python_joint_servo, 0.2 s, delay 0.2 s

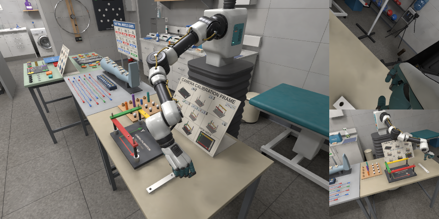R joints -13 69 70 102 -42 -46, 343 -629 889, -1 1 -100, 98 19 0, 21, tips 16 22 107, 17 72 108, 7 44 74, -10 40 66, -21 39 60. Torso joints 449. Base. Camera 705 -939 1466, -71 48 -52, 58 82 -4
arm.servo_j([-0.221, 1.206, 1.230, 1.773, -0.729, -0.806])
arm.gripper.move(0.021)
arm.move_thumb(0.016, 0.022, 0.107)
arm.move_index(0.017, 0.072, 0.108)
arm.move_middle(0.007, 0.044, 0.074)
arm.move_ring(-0.010, 0.040, 0.066)
arm.move_little(-0.021, 0.039, 0.060)
torso.move(0.449)
base.move(0.000, 0.000, 0.000)

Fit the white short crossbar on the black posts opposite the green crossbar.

arm.servo_j([-0.407, 1.213, 1.170, 1.943, -0.530, -0.844])
arm.move_index(0.016, 0.073, 0.108)
arm.move_little(-0.021, 0.039, 0.059)
